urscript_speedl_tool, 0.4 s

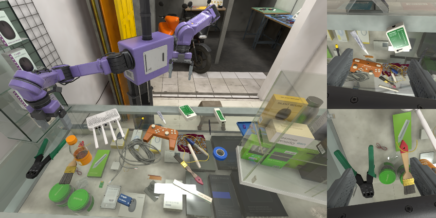R -460 479 427, 1 100 -3, 100 -1 -3, 94. L 84 406 711, -7 95 -31, 98 0 -22, 94. Base. Camera 1608, 0 67 74, 100 1 0

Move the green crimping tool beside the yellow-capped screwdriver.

speedl(in_tool([-0.151, -0.087, 0.077, 0.01, 0.04, 0.10]), a=5) # right
rq_move(0) # right
speedl(in_tool([0.000, 0.000, 0.000, 0.00, 0.00, 0.00]), a=5) # left
rq_move(0) # left
set_base([0.000, 0.000, 0.000])
